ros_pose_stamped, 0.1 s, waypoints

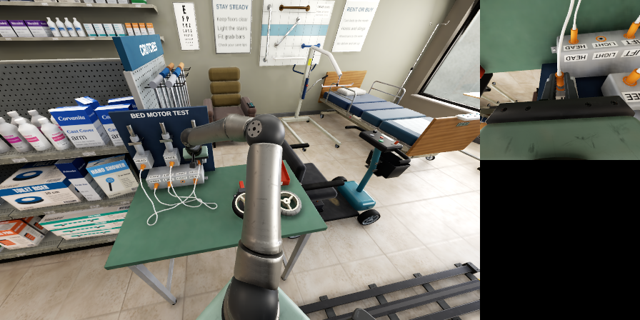R 613 -227 161, 33 -24 -91, 58 82 -1, 14. Base. Camera -9 91 705, 55 -56 -62, -71 -71 0
pose: {position: {x: 0.6129, y: -0.2269, z: 0.1614}, orientation: {x: 0.295, y: 0.933, z: -0.066, w: 0.197}}
gripper: {position: 0.0138}
base: {forward: 0.0000, left: 0.0000, turn_left: 0.000}

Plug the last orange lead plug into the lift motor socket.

pose: {position: {x: 0.6319, y: -0.2427, z: 0.1618}, orientation: {x: 0.294, y: 0.929, z: -0.068, w: 0.216}}
gripper: {position: 0.0003}
base: {forward: 0.0001, left: 0.0000, turn_left: -0.001}
